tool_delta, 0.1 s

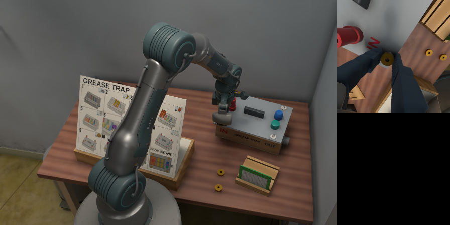R 152 1058 964, -1 100 0, -21 0 -98, 28. Base. Camera 1197, -4 72 69, 100 6 0

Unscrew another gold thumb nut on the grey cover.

R507498499500501439496 B500500500
